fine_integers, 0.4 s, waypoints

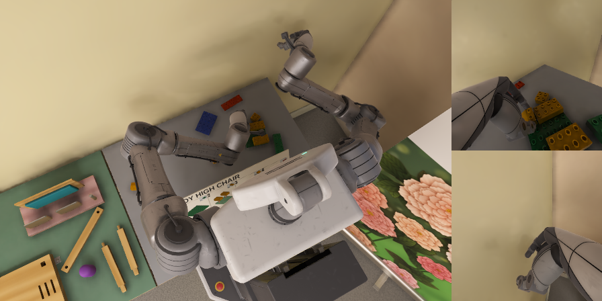R 602 -398 304, 67 12 -73, 17 -98 -1, 26, tips 14 21 134, 16 80 135, 7 47 80, -11 43 71. L 453 -181 38, -7 -30 -95, -97 24 -1, 14, tips 15 -28 134, 17 -69 135, 7 -48 68, -11 -46 61. Base. Camera 16 186 1335, 28 -18 -94, -45 -89 4
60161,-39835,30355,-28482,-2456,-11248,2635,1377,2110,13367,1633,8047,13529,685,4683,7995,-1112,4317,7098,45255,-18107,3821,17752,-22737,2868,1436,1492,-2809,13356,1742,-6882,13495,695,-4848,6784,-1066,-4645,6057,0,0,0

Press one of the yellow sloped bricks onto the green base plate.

60150,-39837,30343,-28494,-2462,-11249,2616,1363,2126,13365,1624,8026,13529,684,4690,8011,-1113,4310,7097,45238,-18201,3400,18339,-22390,3294,0,1900,-6646,11838,2367,-3194,11730,689,-4823,6788,-1065,-4653,6059,-20,-1,0
